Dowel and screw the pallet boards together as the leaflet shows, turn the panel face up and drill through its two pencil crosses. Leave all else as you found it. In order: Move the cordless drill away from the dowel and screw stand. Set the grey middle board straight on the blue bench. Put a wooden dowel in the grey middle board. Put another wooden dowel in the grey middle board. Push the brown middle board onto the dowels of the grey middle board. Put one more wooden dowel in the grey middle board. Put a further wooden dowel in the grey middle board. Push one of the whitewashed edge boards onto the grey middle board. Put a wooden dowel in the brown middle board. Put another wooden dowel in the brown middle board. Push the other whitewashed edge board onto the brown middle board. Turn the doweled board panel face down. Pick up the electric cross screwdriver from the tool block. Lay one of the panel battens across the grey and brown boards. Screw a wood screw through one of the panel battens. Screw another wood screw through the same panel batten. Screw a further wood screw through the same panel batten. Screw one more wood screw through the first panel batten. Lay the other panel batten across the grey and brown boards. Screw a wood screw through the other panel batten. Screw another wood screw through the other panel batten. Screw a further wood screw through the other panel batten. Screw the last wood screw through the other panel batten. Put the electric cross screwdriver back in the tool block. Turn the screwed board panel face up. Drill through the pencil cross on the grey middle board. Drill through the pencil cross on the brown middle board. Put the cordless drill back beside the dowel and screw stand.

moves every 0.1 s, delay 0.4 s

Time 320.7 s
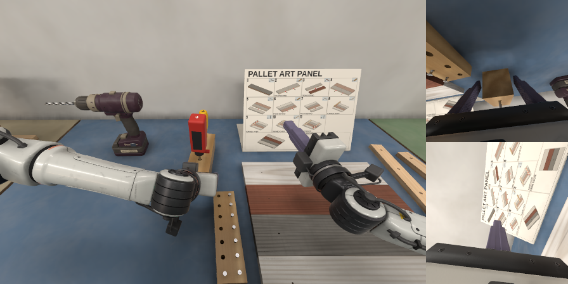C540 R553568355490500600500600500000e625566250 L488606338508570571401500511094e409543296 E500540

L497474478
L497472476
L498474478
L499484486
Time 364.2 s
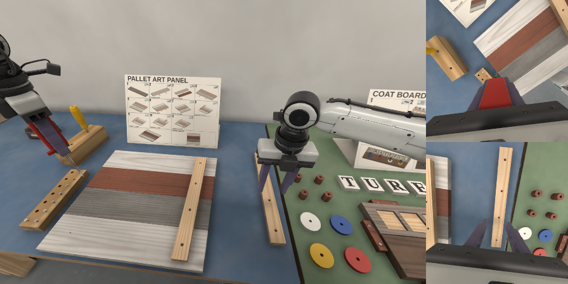C540 R542608325500600500599500488054e606542285 L393581339500600501581501441042e375519266 E500540

L551499486
L551499486
L550499487e517490515
L550499487e519489516
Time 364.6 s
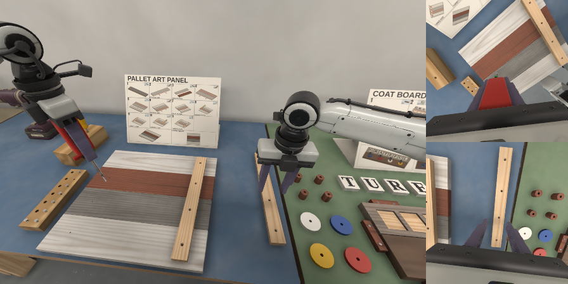C540 R542608325500600500599500488054e606542285 L412580334500600501581501441042e377516268 E500540

L550499487e521490517
L550499487e524491518
L549500487e526492518
L547501487e528492517
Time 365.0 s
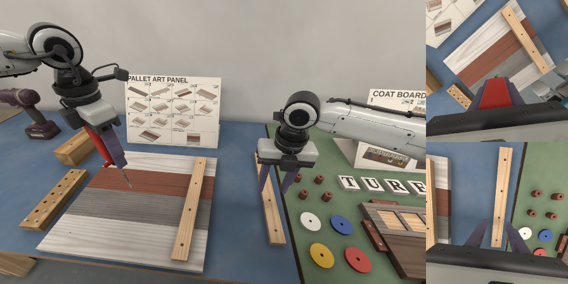C540 R542607325500600500599500488054e606542285 L438580327500600500581500441042e383513274 E500540

L543502488
L538504490
L534506491
L530506493
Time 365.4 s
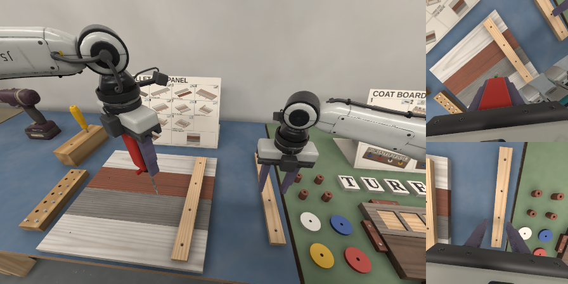C540 R542608325500600500599500488054e606542285 L457580322500600500581500441042e394509282 E500540

L519503496
hold
hold
hold
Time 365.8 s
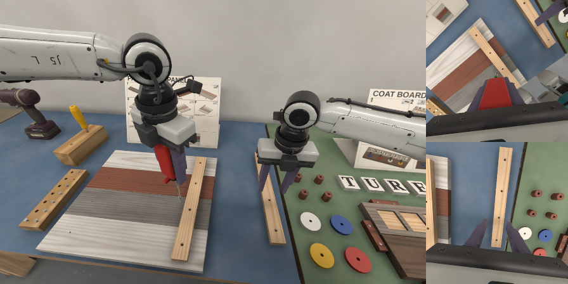C540 R542607325500600500599500488054e606542285 L476583317500600500581500441042e406507288 E500540

hold
L503505496
L506511493500501501500
L504513495
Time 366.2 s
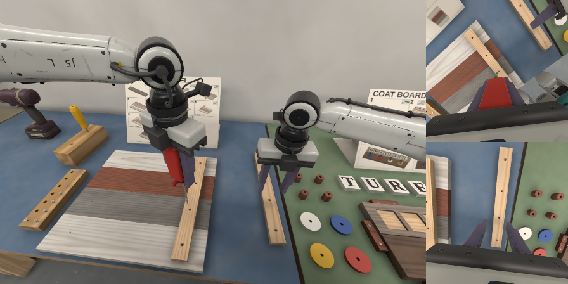C540 R542607325500600500599500488054e606542285 L479583316500600500581500441042e409507290 E500540

L501512499
L500511500
L500510500
L500507500
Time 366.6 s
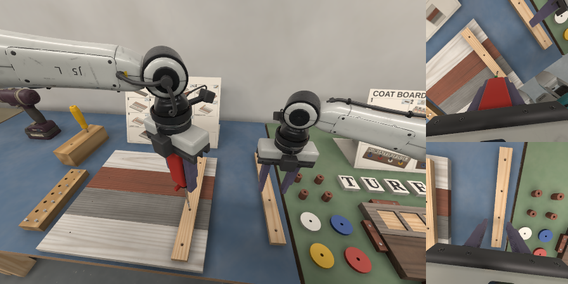C540 R542607325500600500599500488054e606542285 L481587315499600500580501440042e410508291 E500540

L500504499
L499506499
L499507499
L499508499499500500500
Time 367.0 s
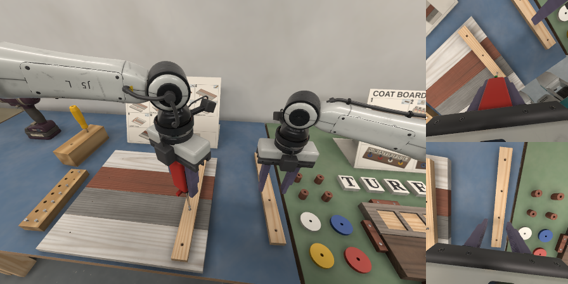C540 R542607325500600500599500488054e606542285 L481591315500600500580501441042e411510292 E500540

hold
hold
hold
hold
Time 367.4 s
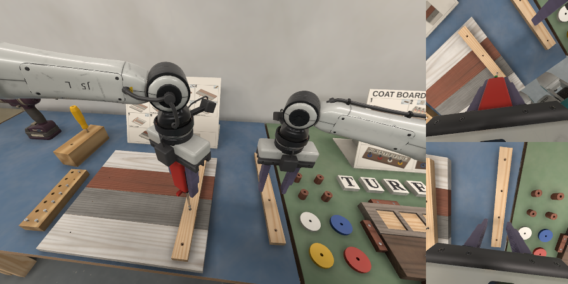C540 R542607325500600500599500488054e606542285 L481591315500600501580501441042e411510292 E500540

hold
L499505500
hold
hold
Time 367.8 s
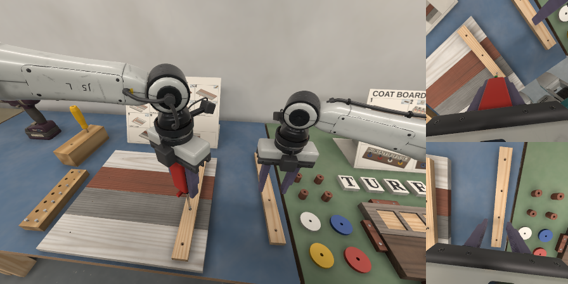C540 R542607325500600500599500488054e606542285 L481592315500600501581500441042e411511292 E500540

hold
hold
hold
hold
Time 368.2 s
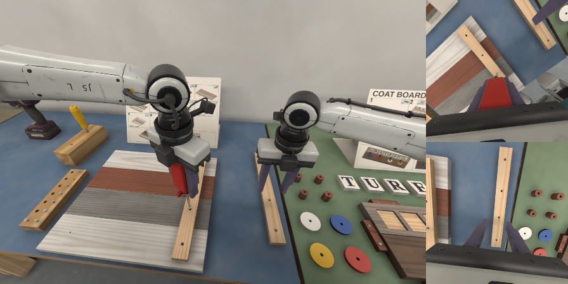C540 R542607325500600500599500488054e606542285 L481592315500600500581500441042e411511292 E500540

hold
hold
hold
hold
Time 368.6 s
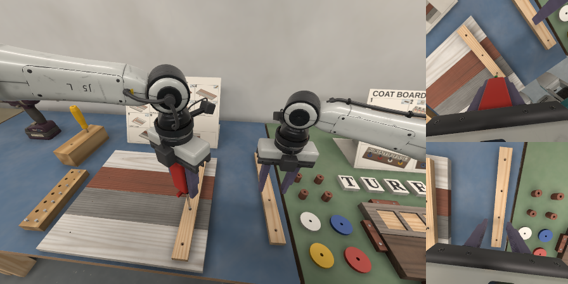C540 R542607325500600500599500488054e606542285 L481592315500600500581500441042e411511292 E500540

L499506500
L499509500
L499512500
L499513500
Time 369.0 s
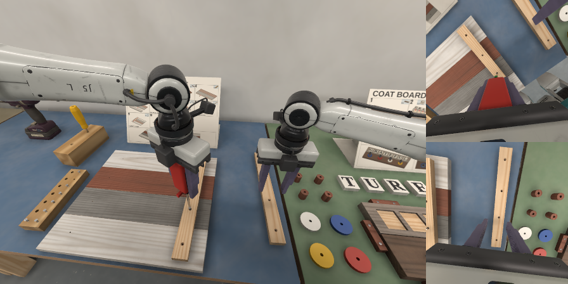C540 R542607325500600500599500488054e606542285 L481593315500600500581500441042e411511292 E500540

L499514500
L499515500
L499515500
L499515500
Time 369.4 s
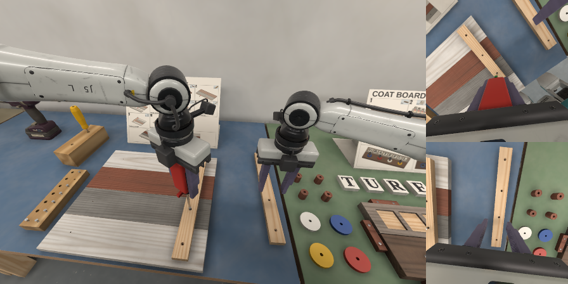C540 R542607325500600500599500488054e606542286 L481593315500600500581500441042e411511293 E500540

L499515500
hold
hold
hold
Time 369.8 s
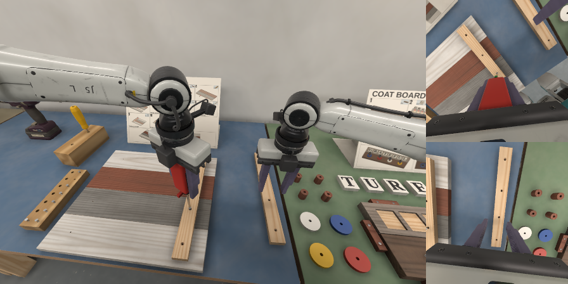C540 R542607325500600500599500488054e606542286 L481593315500600500581501441042e411511293 E500540

hold
hold
hold
hold
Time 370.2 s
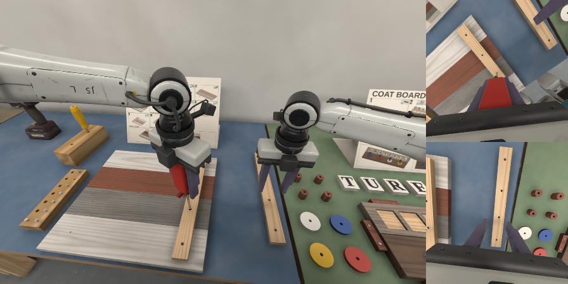C540 R542607325500600500599500488054e606542286 L481593315500600500581500441042e411511293 E500540

hold
hold
hold
hold
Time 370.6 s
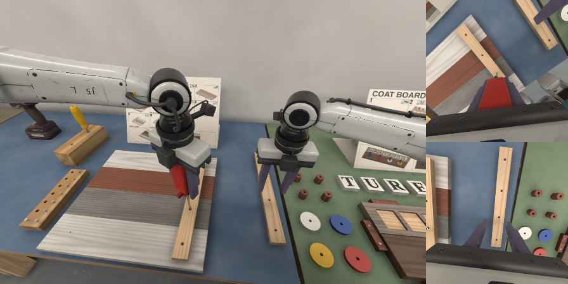C540 R542607325500600500599500488054e606542286 L481594315500600500581500441042e411511293 E500540

hold
hold
hold
hold
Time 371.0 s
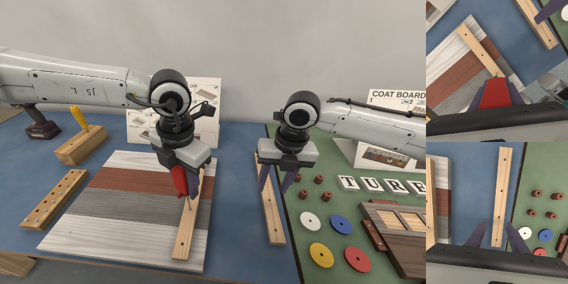C540 R542607325500600500599500488054e606542286 L481594315500600500581500442042e411512293 E500540

L499510500
L499512500
L499513500
L499514500
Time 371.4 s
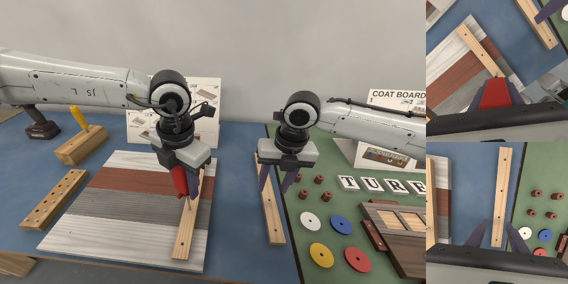C540 R542607325500600500599500488054e606542285 L481594315500600500581500442042e411512293 E500540

L499515500
L499515500
L499515500
L499515500
